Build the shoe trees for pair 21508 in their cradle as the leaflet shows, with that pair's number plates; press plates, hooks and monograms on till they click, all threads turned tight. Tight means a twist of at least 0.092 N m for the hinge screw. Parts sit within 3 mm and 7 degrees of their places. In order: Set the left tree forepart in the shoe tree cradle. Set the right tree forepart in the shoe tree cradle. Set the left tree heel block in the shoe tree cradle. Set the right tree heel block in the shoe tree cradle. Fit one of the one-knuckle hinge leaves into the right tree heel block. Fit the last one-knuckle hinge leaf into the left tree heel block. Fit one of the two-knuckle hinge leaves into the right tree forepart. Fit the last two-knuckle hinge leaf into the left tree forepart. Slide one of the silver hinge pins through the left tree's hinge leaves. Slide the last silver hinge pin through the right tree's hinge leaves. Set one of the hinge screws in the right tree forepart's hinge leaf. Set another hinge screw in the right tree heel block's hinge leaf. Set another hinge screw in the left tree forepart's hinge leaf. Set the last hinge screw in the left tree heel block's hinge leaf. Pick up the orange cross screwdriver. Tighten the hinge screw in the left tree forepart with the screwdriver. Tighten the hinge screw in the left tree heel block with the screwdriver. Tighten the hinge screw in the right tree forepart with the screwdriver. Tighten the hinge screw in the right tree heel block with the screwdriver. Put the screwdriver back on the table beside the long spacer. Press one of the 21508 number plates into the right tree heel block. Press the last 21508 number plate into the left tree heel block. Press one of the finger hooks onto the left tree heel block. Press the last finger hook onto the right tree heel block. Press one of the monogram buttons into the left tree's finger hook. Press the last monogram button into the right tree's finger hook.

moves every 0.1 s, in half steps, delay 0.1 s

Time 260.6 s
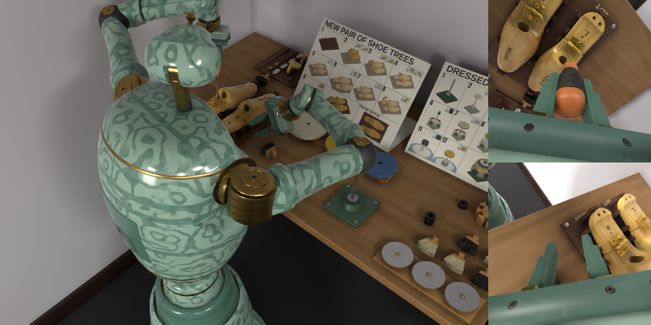C545 R491757542423562513472448581033e557715467 L460729594500600500407500536029e389683589

L499502499500620500500
L499502499500622500500
L499502499500622500500
L499502499500622500500
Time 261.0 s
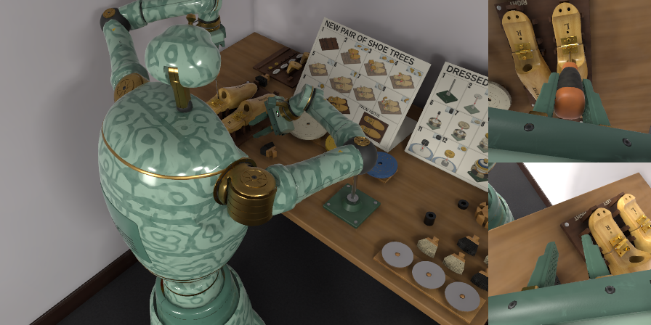C545 R491757542423562513472448581033e557715467 L460729594500600500467500594029e389687590

L497502500501620499500
L497502500501620499500e497508500
L497502500500620500500
L500502500500622500500
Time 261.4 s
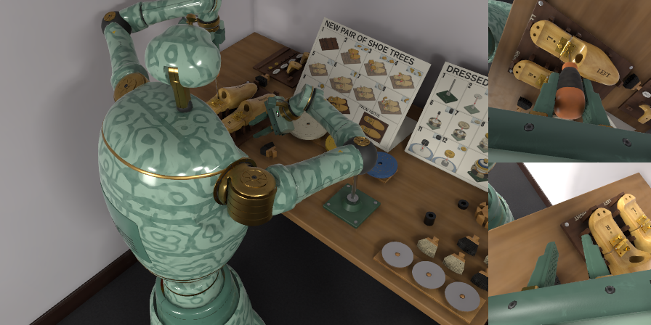C545 R491757542423562513472448581033e557715467 L459729594500600500551500586029e389689590

L500502500500620500500
L499502501500620500500
L499502501501620499500
L500502500501620499500
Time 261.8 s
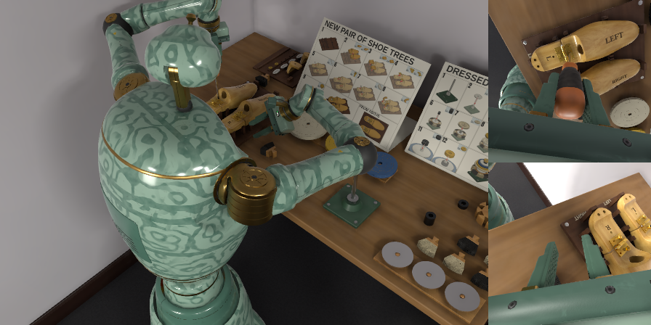C545 R491757542423562513472448581033e557715467 L459729594499600500599501516029e390691591

L500502500500620500500
L501502501500620500500
L501502501500620500500
L501502499501620499500e501508501
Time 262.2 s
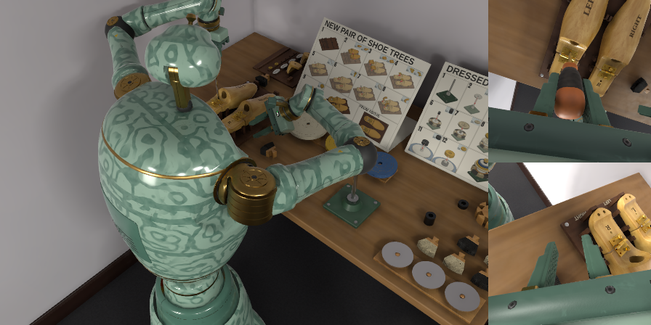C545 R491757542423562513472448581033e557715467 L459729595499600500576500435029e391694591

L501502499500620497500
L501502499499618499500
L501502499500612500500
L501502499501572499500
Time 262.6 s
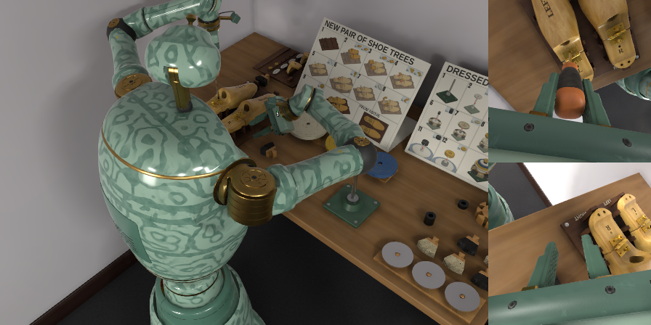C545 R491757542423562513472448581033e557716467 L460729595499600500499500400029e392696592

L501502499499530499500
L500502500499506499500
hold
L500500497499496499500
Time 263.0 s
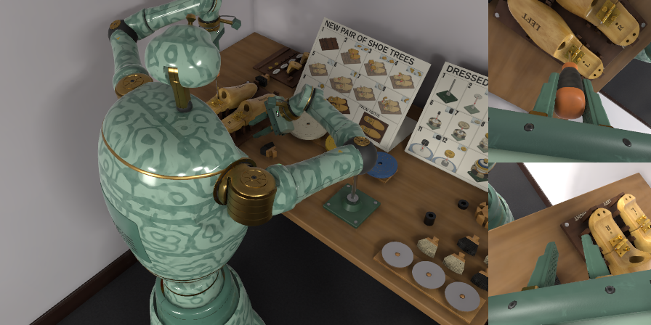C545 R491757542423562513472448581033e557715467 L460729595499600500467500406029e392697592

L501494499499484499500
L501486499499466499500
L499486499500432500500
L497492497500402500500
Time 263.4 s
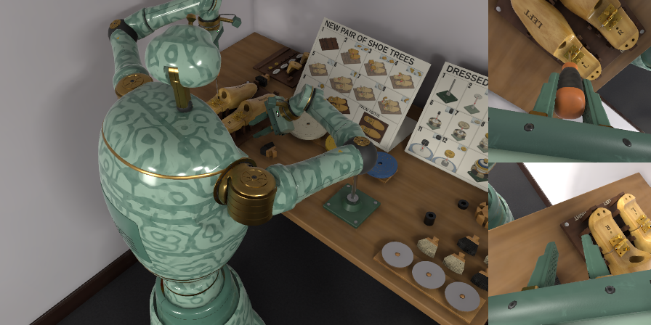C545 R491757542423562513472448581033e557716467 L460728595500600499479499402029e392697592

L497498500500386500500
L497498500500384500500
L499498499500384500500
L497498497500384500500
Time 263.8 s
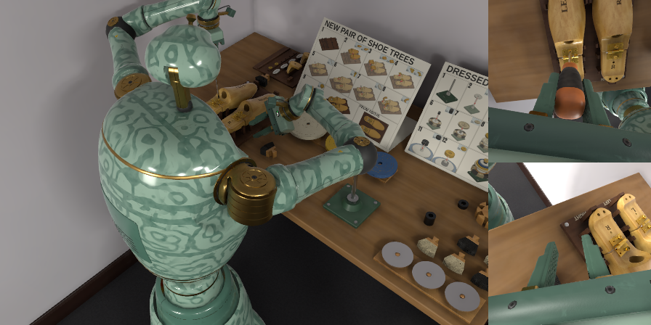C545 R491757542423562513472448581033e557716467 L460728595500600500553500415029e391694591

L497498497500384500500
L497498497500384500500
L499498499499384501500
L500498497499384501500
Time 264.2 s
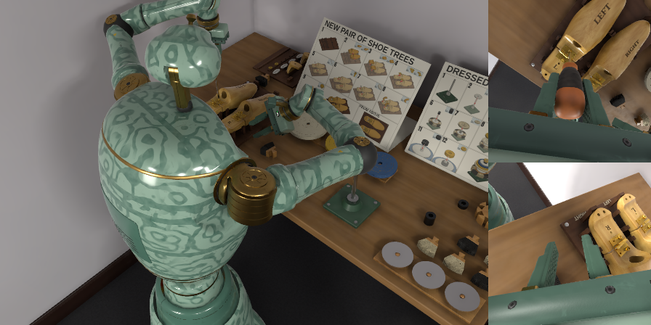C545 R491757542423562513472448581033e557716467 L459728594500600500599500483029e390692591

L500498497500384500500e496484496
L500498497500386500500
L500498497499386499500
L500498497499384499500
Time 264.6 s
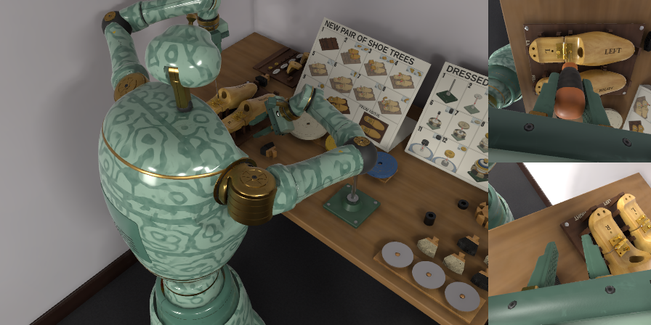C545 R491757542423562513472448581033e557715467 L459728594500600500578500563029e390689590

L501498499500384500500
L501498499500384500500
L501498499500384500500
L501498499499384499500e500478494
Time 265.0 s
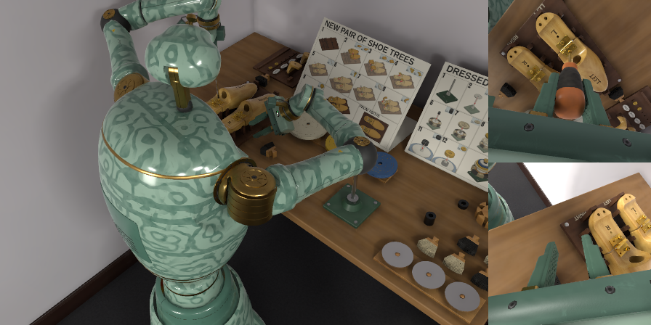C545 R491757542423562513472448581033e557715467 L460728594500600500504500600029e389687590

L501498499499384499500
L500498500500384500500
L500498500500386500500
L501498501499392499500
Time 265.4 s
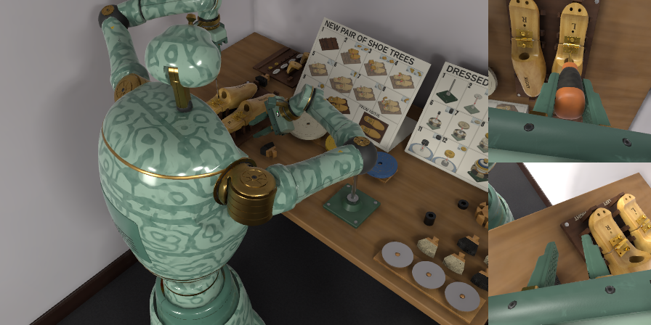C545 R491757542423562513472448581033e557715467 L460728594500600500428500569029e389683589

L500506500499432499500
L499512499500474500500
L499512499
hold
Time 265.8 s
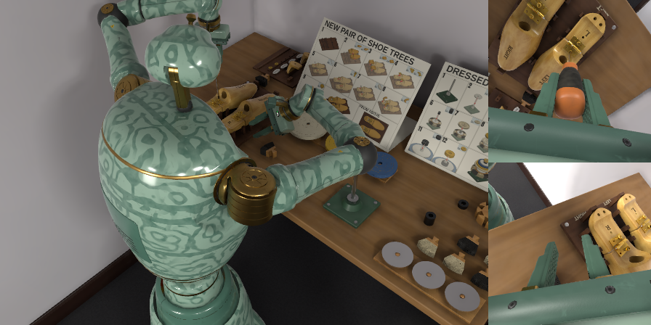C545 R491757542423562513472448581033e557715467 L460729594500600500403500524029e389682588

hold
L499500499500548500500
L499500499500598500500
L499500499500618500500
